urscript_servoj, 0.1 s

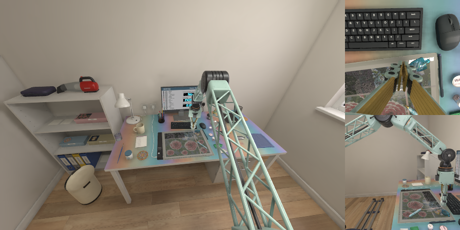R joints 7 66 66 0 49 8, 1007 -122 793, -2 0 -100, -26 -97 1, 1. Torso joints 156. Base. Camera 68 201 1605, 83 -9 -55, -10 -99 0
servoj([0.1237, 1.1444, 1.1566, -0.0036, 0.8591, 0.1429])
rq_move(254)
set_torso([0.156])
set_base([0.000, 0.000, 0.0000])

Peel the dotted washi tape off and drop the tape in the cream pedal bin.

servoj([0.1227, 1.1673, 1.1496, -0.0028, 0.8209, 0.1439])
rq_move(255)
